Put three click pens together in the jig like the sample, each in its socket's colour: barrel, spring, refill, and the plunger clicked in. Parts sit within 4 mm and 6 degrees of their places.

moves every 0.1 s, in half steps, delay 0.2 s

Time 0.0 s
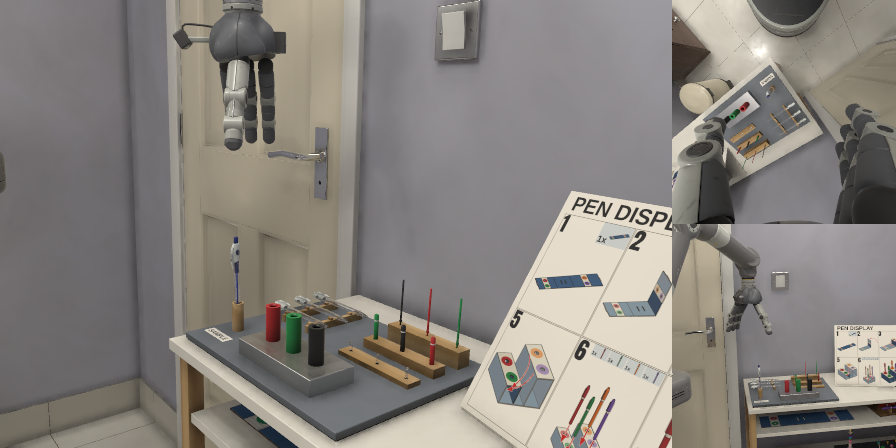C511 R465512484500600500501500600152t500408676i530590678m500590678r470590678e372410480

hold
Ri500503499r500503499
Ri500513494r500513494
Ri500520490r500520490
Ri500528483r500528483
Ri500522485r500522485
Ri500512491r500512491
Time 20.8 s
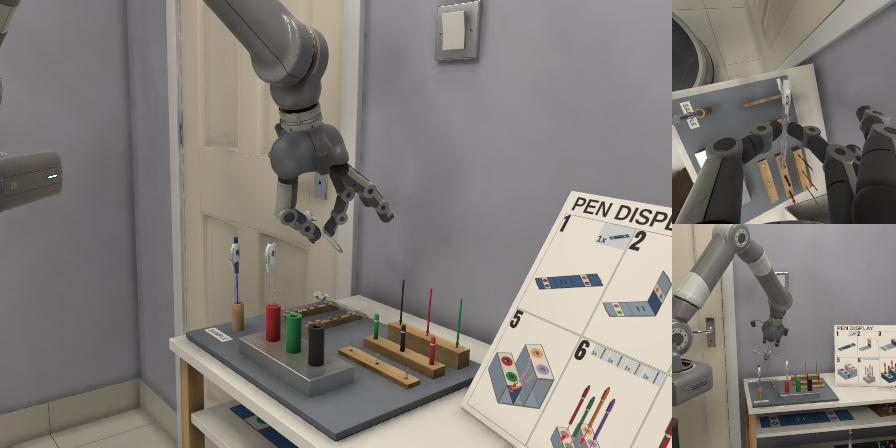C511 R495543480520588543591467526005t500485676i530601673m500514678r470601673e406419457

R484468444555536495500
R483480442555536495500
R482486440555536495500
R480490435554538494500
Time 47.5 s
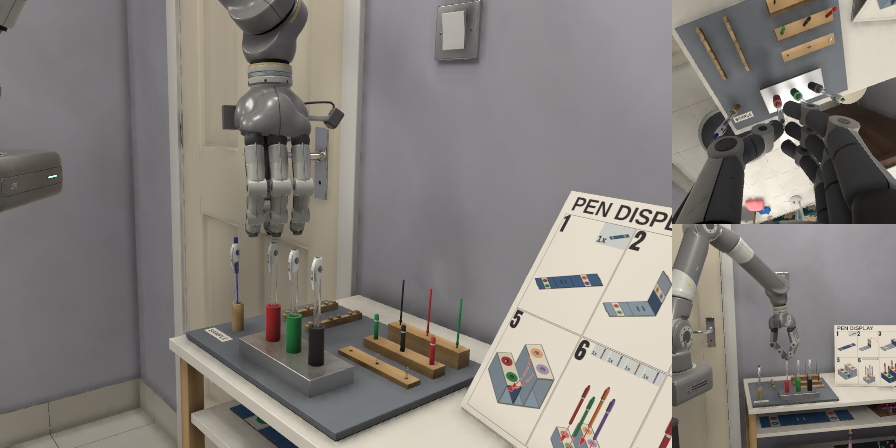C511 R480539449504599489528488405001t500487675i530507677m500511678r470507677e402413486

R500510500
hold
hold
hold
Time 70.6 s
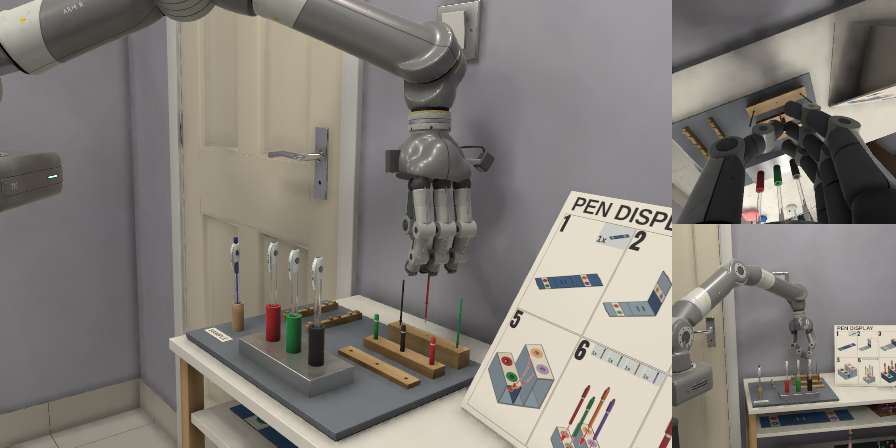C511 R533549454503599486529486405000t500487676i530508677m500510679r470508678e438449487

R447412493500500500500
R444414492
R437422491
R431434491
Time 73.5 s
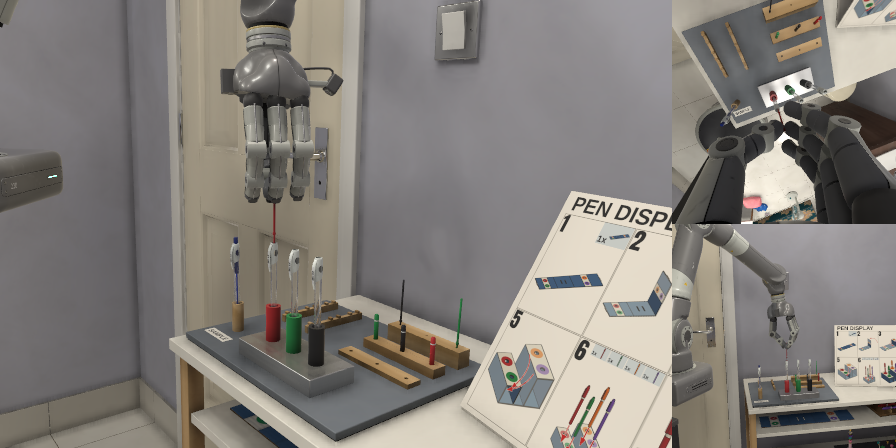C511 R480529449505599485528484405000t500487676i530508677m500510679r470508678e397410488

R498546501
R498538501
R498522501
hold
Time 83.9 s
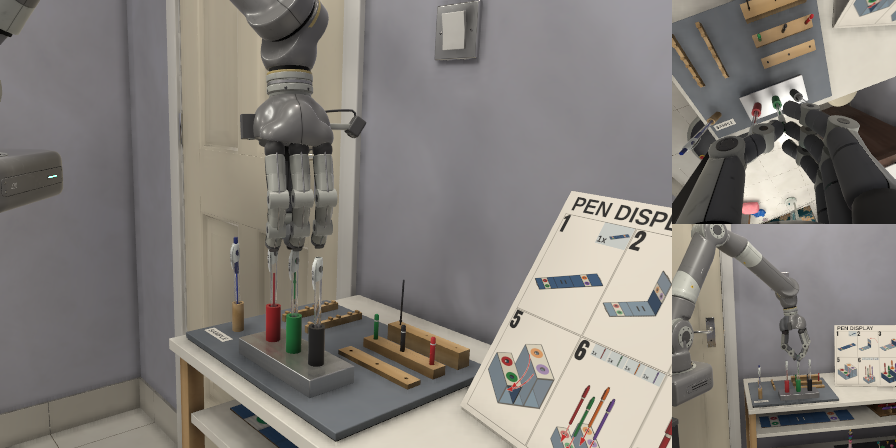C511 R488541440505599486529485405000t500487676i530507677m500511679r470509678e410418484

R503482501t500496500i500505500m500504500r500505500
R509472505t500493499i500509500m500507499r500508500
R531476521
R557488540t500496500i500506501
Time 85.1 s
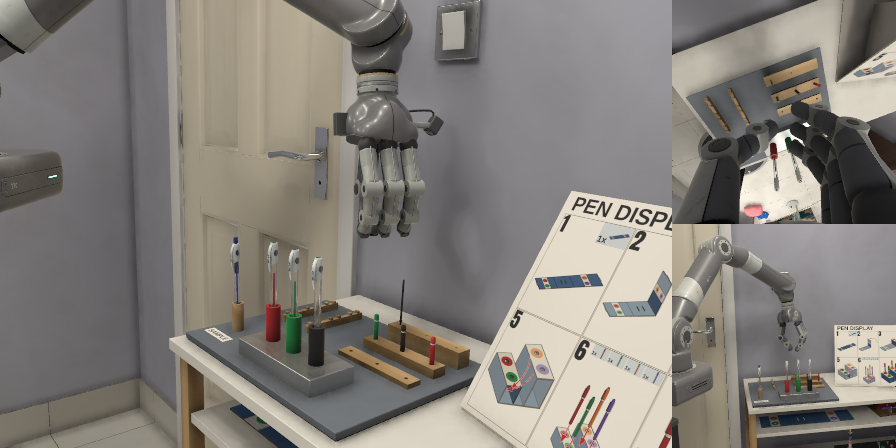C511 R520544461504599486528486405015t500480676i530517678m500518678r470518678e429437492

R527558516
R517538510
R508518503
R502508499
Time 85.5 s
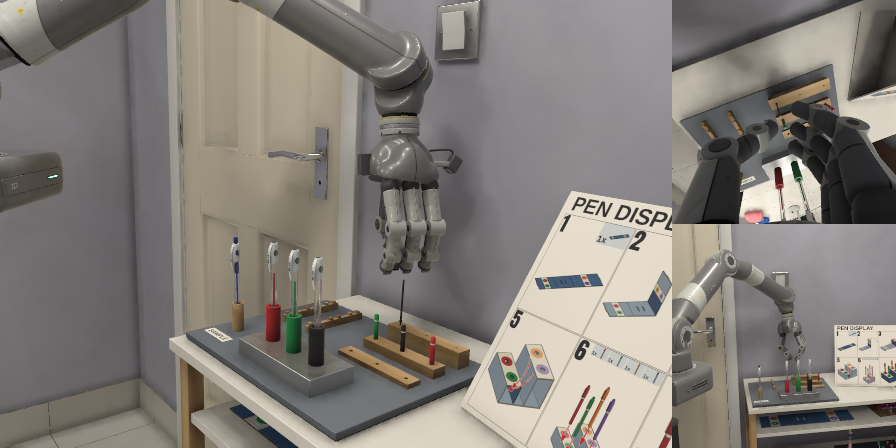C511 R527556466504599486529485405015t500480676i530517678m500518678r470518678e436447493

hold
hold
hold
hold
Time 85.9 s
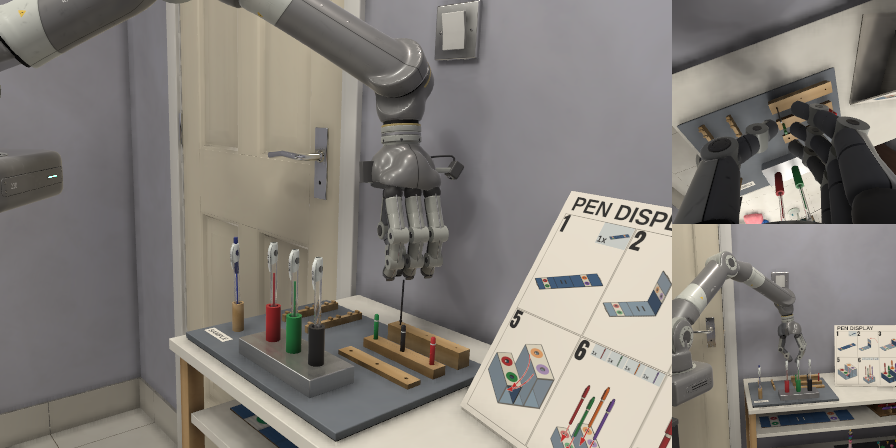C511 R527557465505599486529485405015t500480676i530517678m500518678r470518678e436447493

hold
R501512502502500504500
R501522502
R502524499501500502500
R500518500501500502500
R500514500
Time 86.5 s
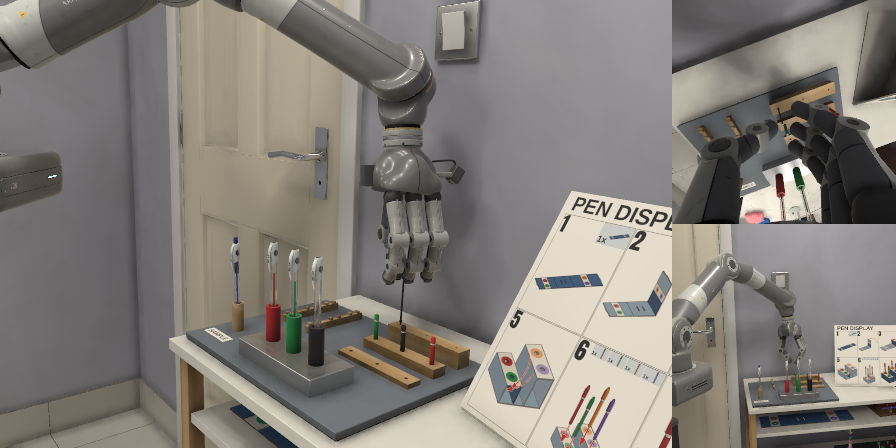C511 R527560466503599487529487405015t500480676i530517678m500518678r470518678e438450493

R500514500
R500510500
hold
hold
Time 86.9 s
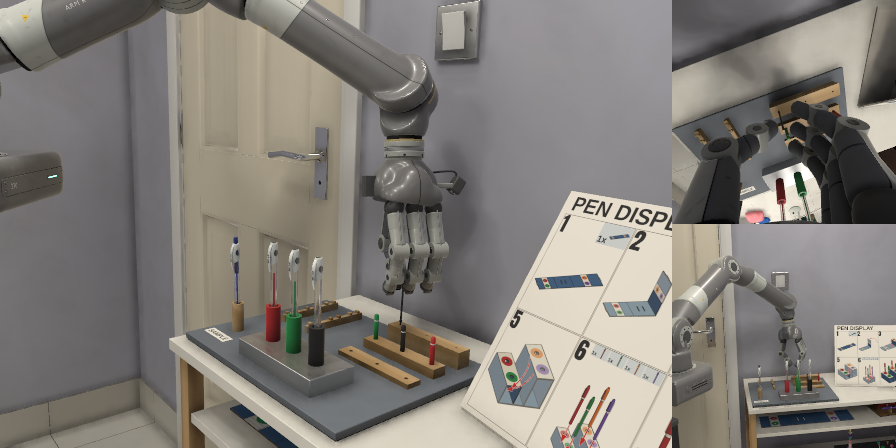C511 R527563466502599487529487405015t500480676i530517678m500518678r470518678e439452493

hold
Rt500505500i500495500m500495500r500495500
hold
Rt500505500i500495500m500495500
Rt500505500i500495500m500495500r500495500
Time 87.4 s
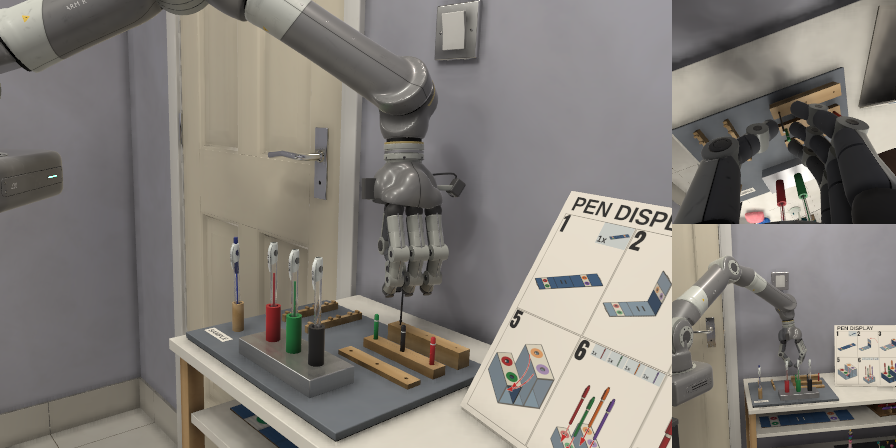C511 R527564466503599487529487405009t500483676i530514678m500515678r470515678e439452493

Rt500505500i500495500m500495500r500495500
Rt500505500i500494500m500495500r500495500
Rt500501500i500499500m500499500r500500499
Rt500502498i500500499m500498498r500500499
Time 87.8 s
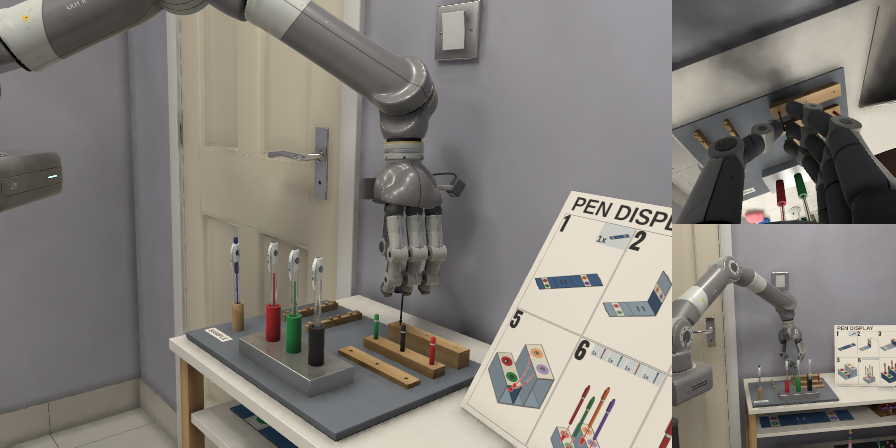C511 R527564466503599487529487405000t500487676i530509678m500511679r470510678e439452493

Rm500498498
Rt500504498i500498499m500496498r500498500
Rt500504499m500496499
R500490500
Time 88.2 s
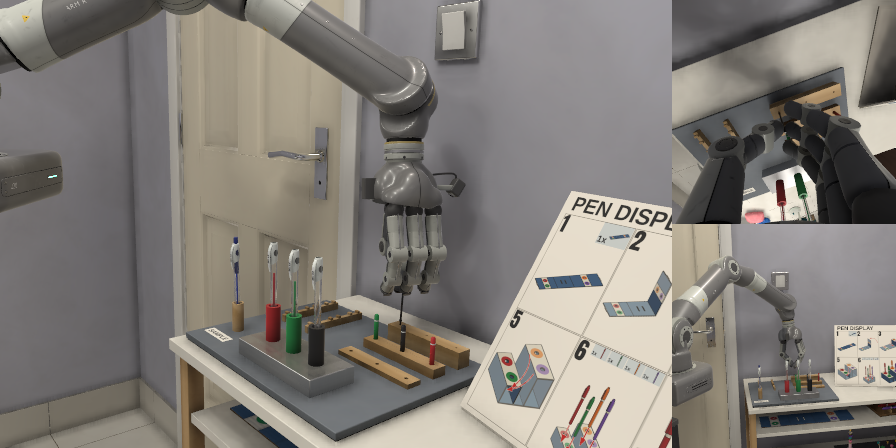C511 R527564466503599487529487405000t500488675i530508677m500511678r470509677e439452493

R500472500
R497456499
R497450497
R491440489
R480428478
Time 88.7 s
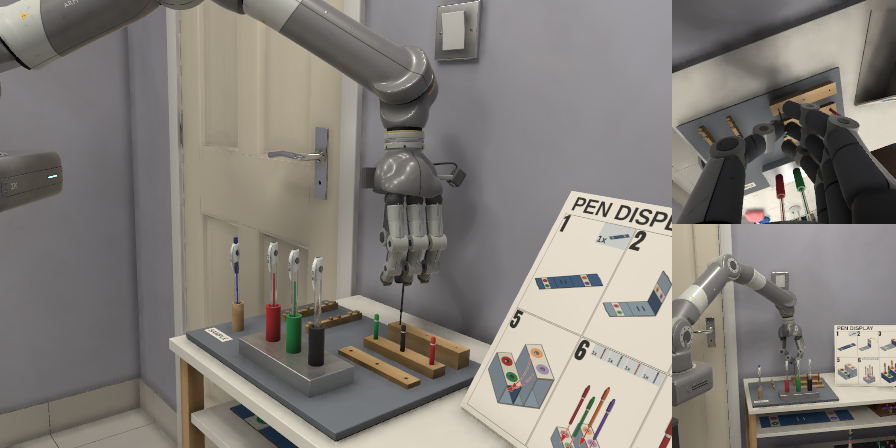C511 R527557466503599487529487405000t500489676i530507677m500511678r470508677e436448493

R470416467
R468410462500500500500
R468408462
R465408461
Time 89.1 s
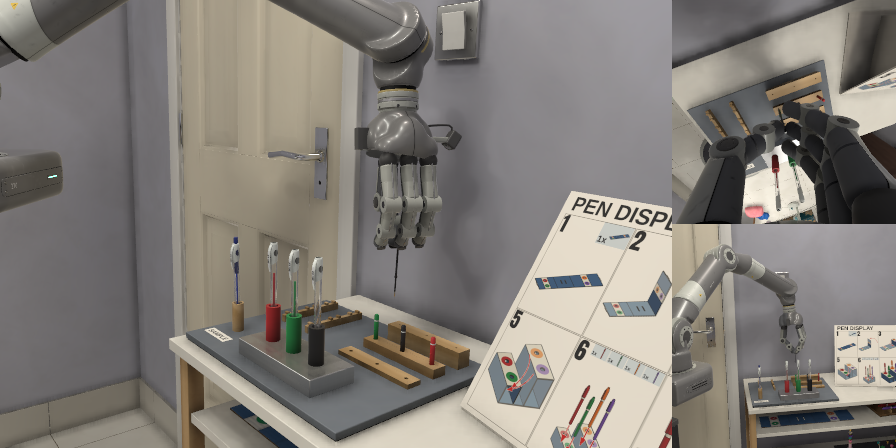C511 R522540460503599487529487405000t500489676i530506677m500511678r470508677e429436490

R461416456498500501500
R455434448
R449456439500500500500
R447478434
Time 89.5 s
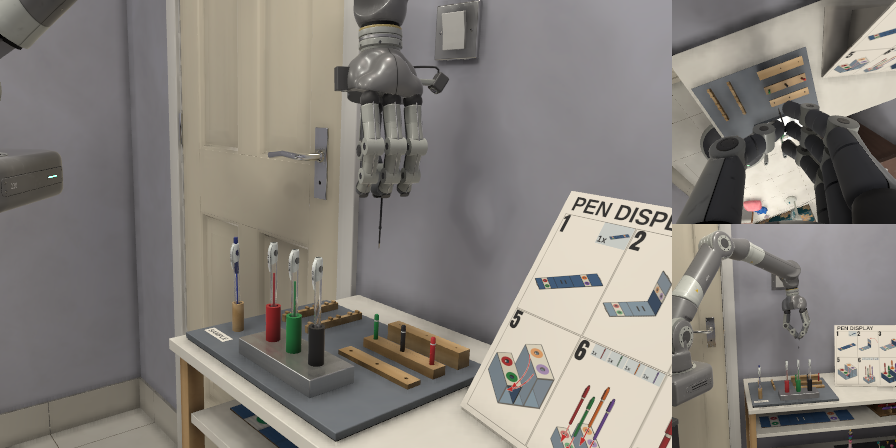C511 R514521451504599487529486405000t500489676i530506677m500511678r470508677e419426487

R447494434500500500500
R446502437
R454504446
R466502458
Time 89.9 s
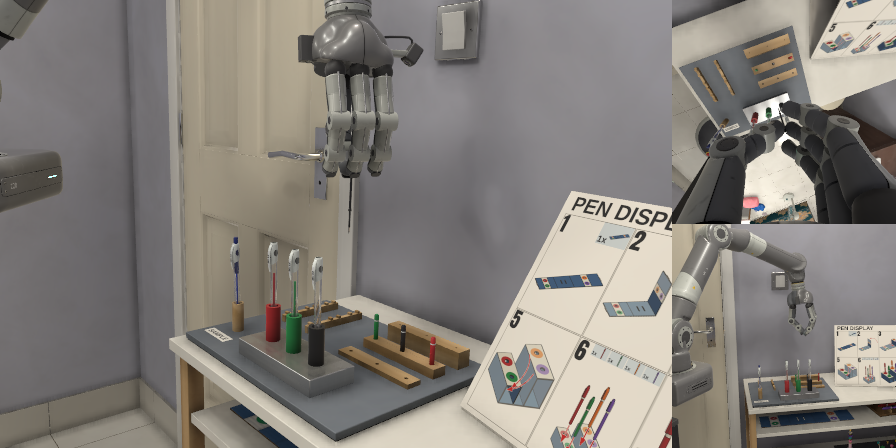C511 R502517437505599487529486405000t500489676i530506677m500511678r470508677e411419482

R481502476
R491500489497500499500
hold
hold
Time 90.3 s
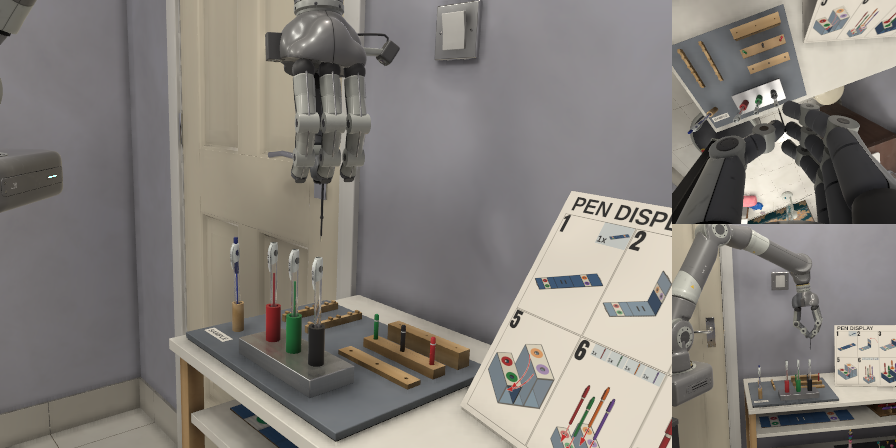C511 R496518429505599487529486405000t500489676i530506677m500511678r470508677e409417480

hold
hold
hold
hold
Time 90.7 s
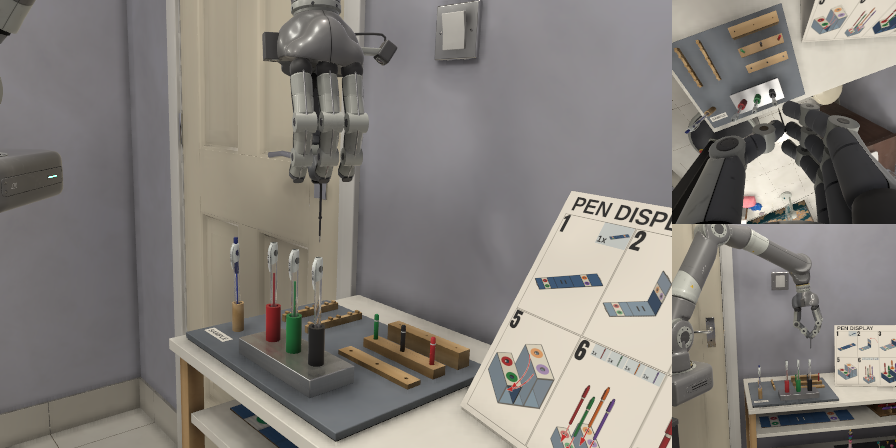C511 R496518429505599486529485405000t500489676i530506677m500511678r470508677e409417480

R500510504
R499520507501500497500
R499524507t500502499m500495498
R499522503
R498528501
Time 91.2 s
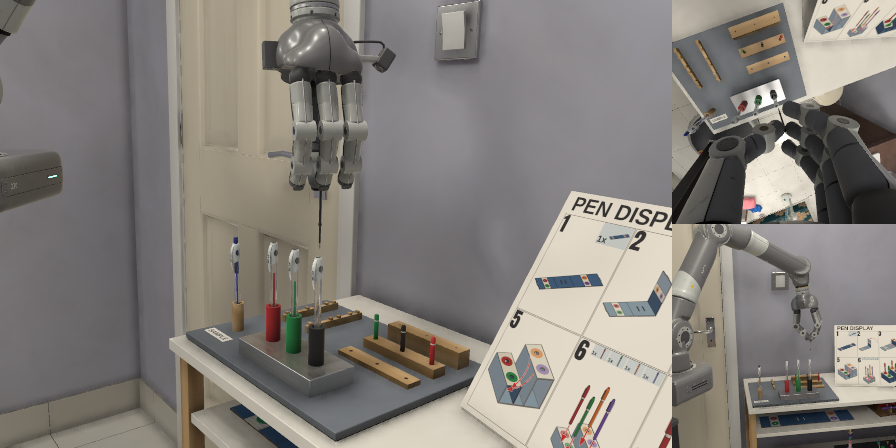C511 R496521430506599486529485405000t500489676i530506677m500511678r470508677e409417480

R500532500
R500534500
R500538500
R500546500
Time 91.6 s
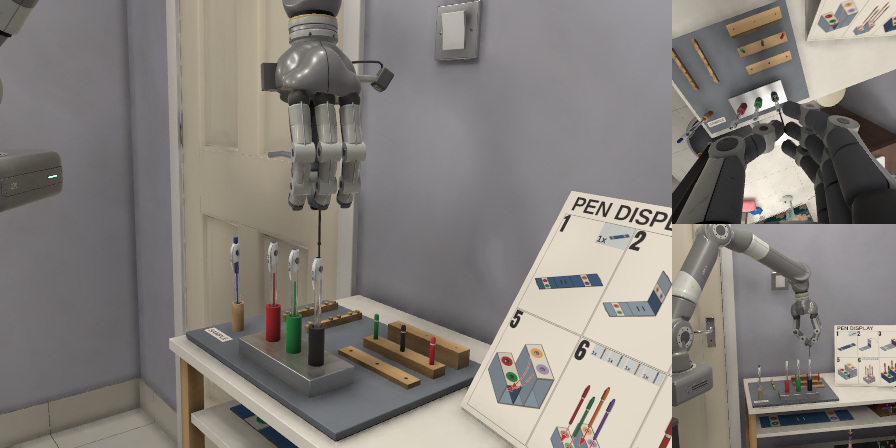C511 R496528430506599486529485405000t500488676i530506677m500511678r470508677e411419480

R500550500
R500546500
R498538501
R498522501
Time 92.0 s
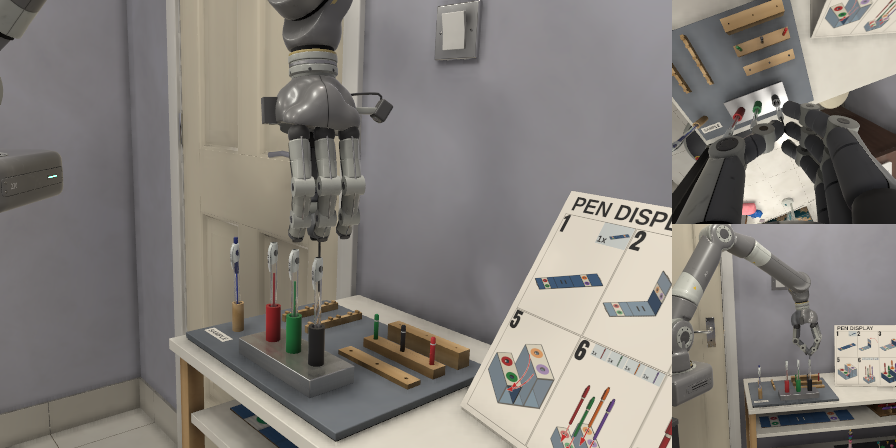C511 R496538430506599486529485405000t500488676i530506677m500511678r470508677e415422480

hold
hold
hold
Rt500501500m500498499
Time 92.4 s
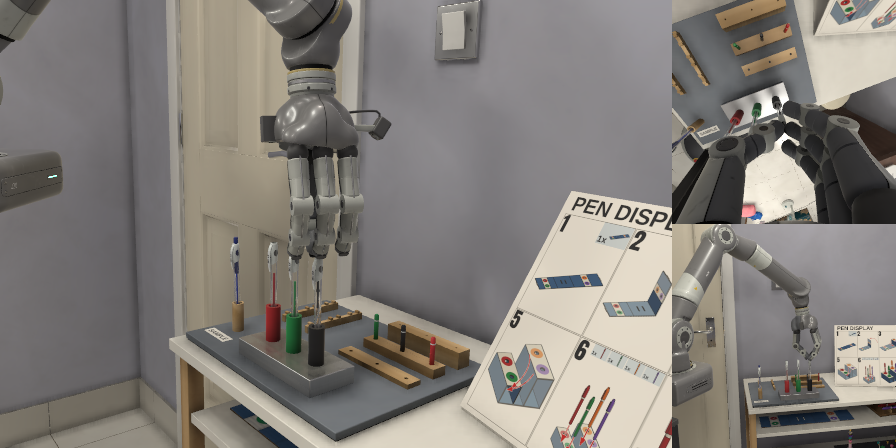C511 R495541430506599486529485405000t500488676i530506677m500511678r470508677e416423479

R500498500t500500501m500499500
Rt500498500i500502500m500502500r500502500
R501494502t500497500i500503500m500503500r500503500
R503482501t500496499i500505500m500504500r500505500
R507472501500496500500t500493500i500509501m500507500r500508501
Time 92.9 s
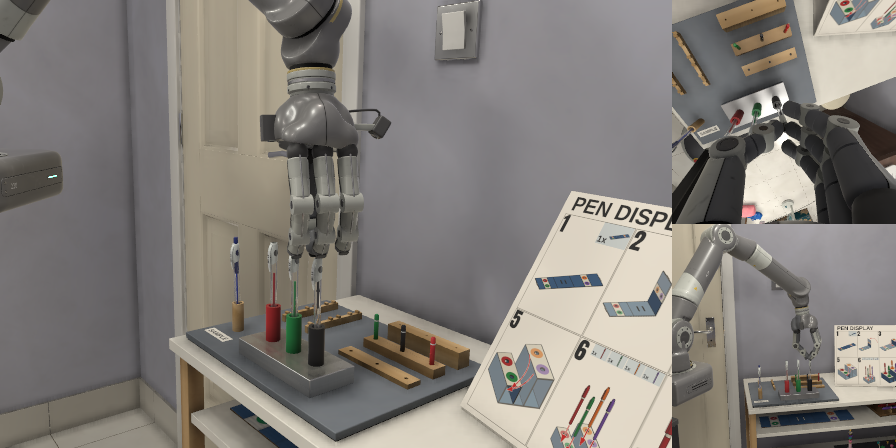C511 R495541430506599486529485405002t500487676i530507677m500512678r470508677e416423480

R518476505500478500500i500509501m500505500r500507501
R529488507498458501500r500506501
R539496509499444503500r500503500
R544498511501438502500
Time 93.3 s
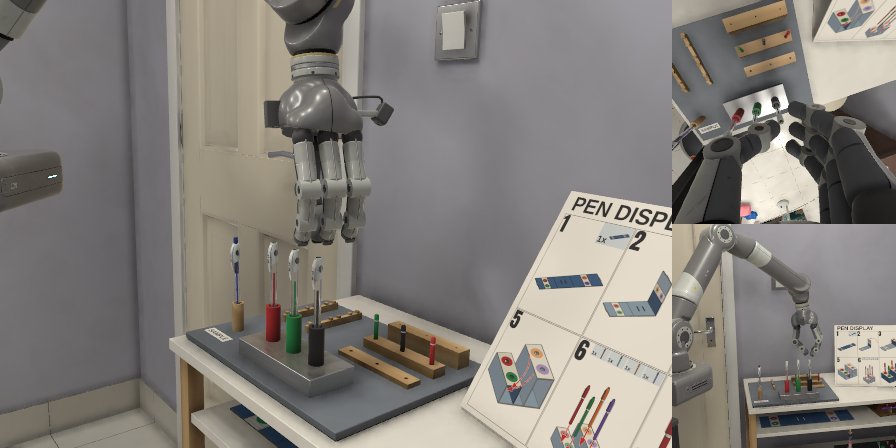C511 R498536431508599487539485409014t500481676i530516678m500518678r470516678e415422478

R548498509500438500500i500501500
R548500509500438500500
R546502510500438500500
R543506509500438500500
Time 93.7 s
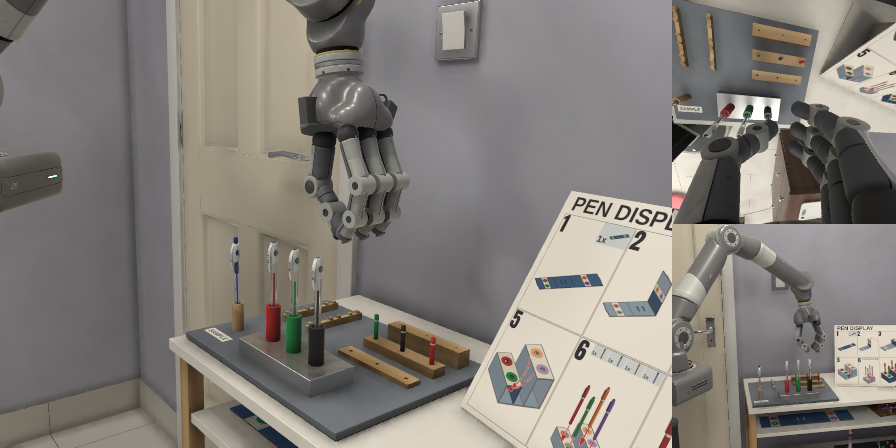C511 R508536433512599491576485437015t500480676i530518678m500519678r470518678e418425472

R540510506500438500500
R538518507500438500500
R544534507500444500500
R550552504500452500500
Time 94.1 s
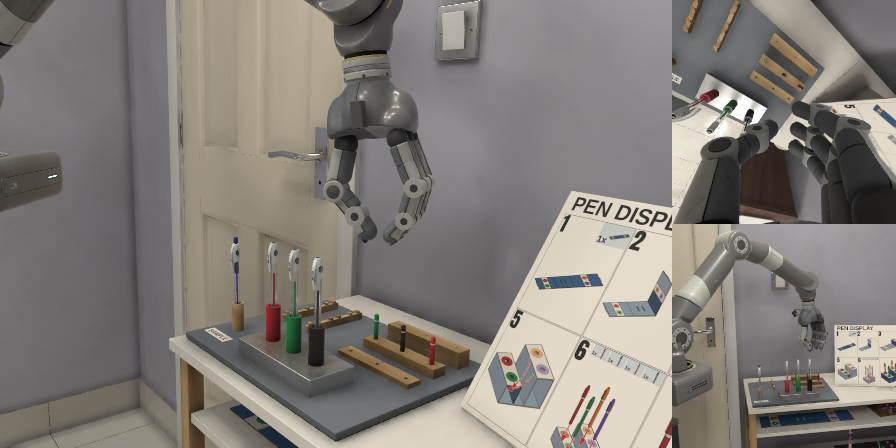C511 R518537435514599497597486479015t500480676i530518678m500519678r470518678e423431466

R549572502500460500500
R539586500500464500500
R532588499499468498500
R529584496501470497500
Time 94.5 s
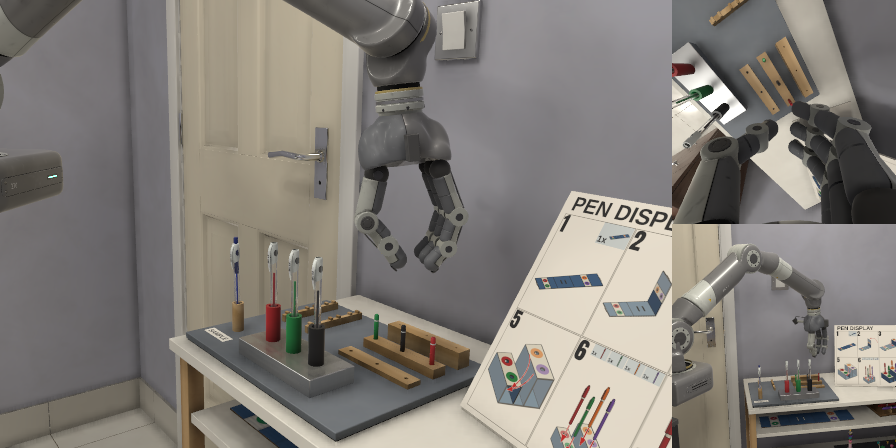C511 R528550436513599502598487514015t500480676i530518678m500519678r470518678e433446460

R523564497501478497500
R514542498499486498500
R508518499
R503508501500498500500
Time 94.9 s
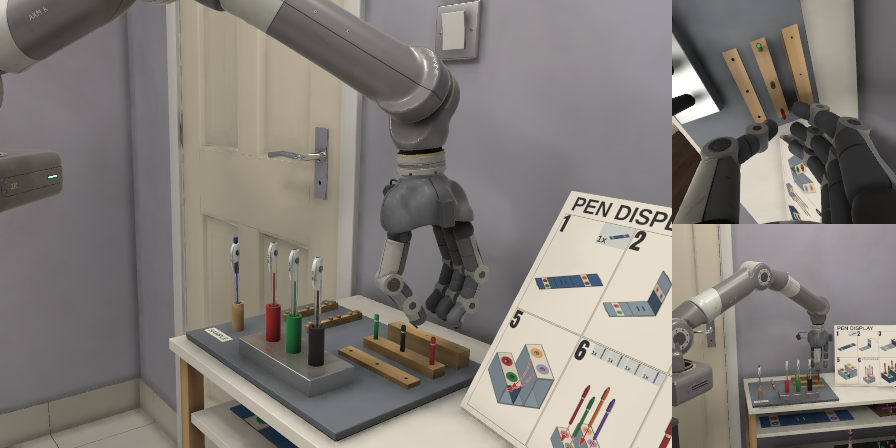C511 R534567436512599505593487533015t500480676i530518678m500519678r470518678e438458456

hold
hold
hold
hold
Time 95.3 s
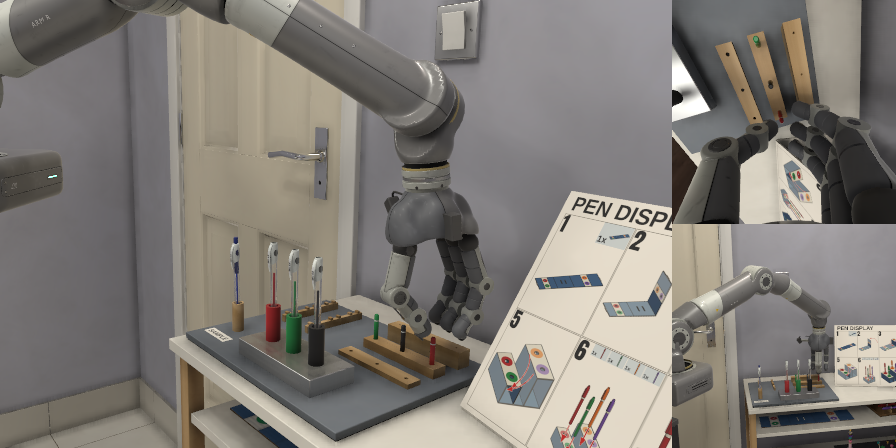C511 R534568436512599505593487535015t500480676i530518678m500519678r470518678e439459456

hold
R498510501
R498520501
R499522503
R501518502
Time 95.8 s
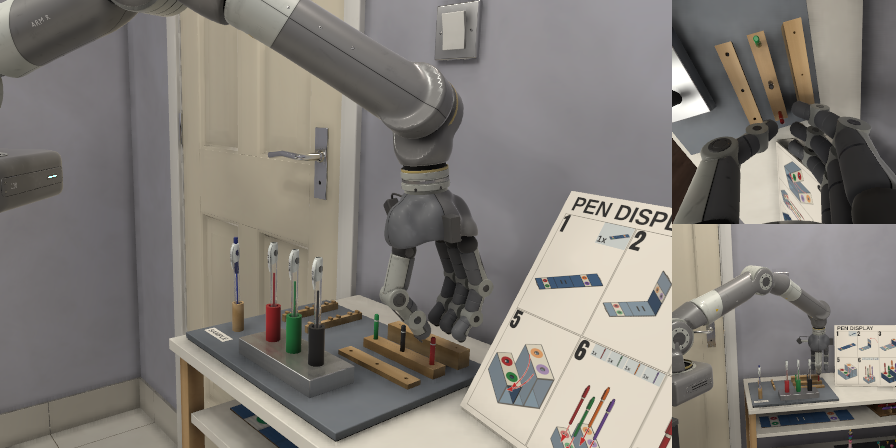C511 R534570436512599505593487535015t500480676i530518678m500519678r470518678e439460456

R498516501
R500514500
R500508500
hold
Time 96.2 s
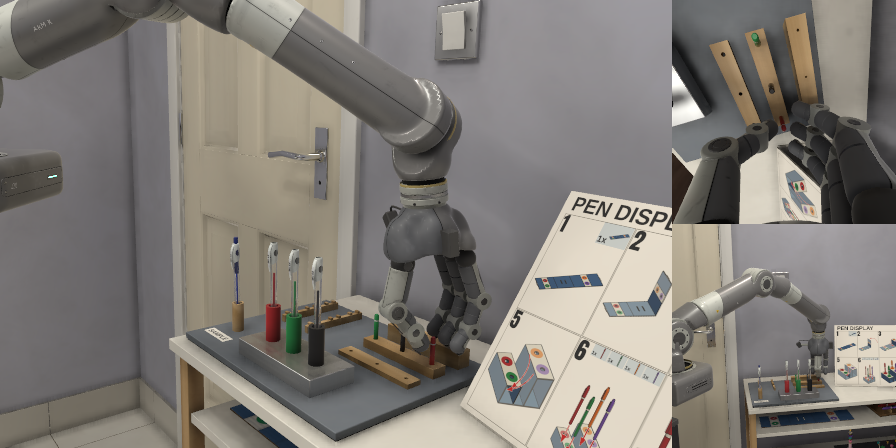C511 R534574436512599505593487535015t500480676i530518678m500519678r470518678e440462455

hold
hold
Rt500506500i500495500m500494500r500495500
hold
Ri500495500m500494500
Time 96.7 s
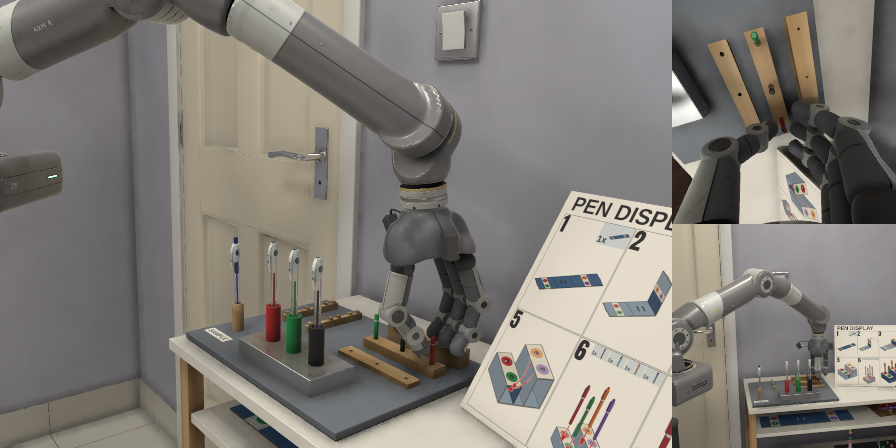C511 R534574436512599505593487535014t500481676i530518678m500518678r470517678e440462455

Rt500506500i500495500m500494500r500495500
Rt500506500i500495500m500494500r500495500
Rt500500499i500495500m500499499r500495500
Rt500502499i500498500m500497499r500498500
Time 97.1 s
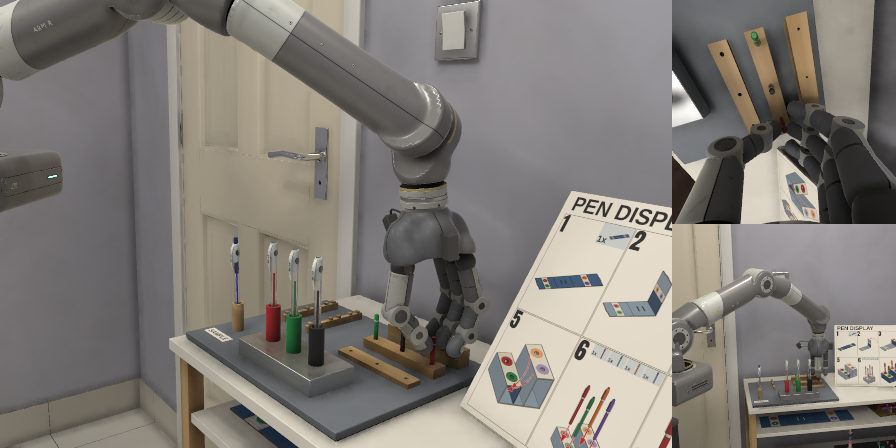C511 R534574436512599505593487535003t500486677i530511678m500513679r470511678e440462455

Rt500505498i500500499m500495498
hold
hold
R500482500
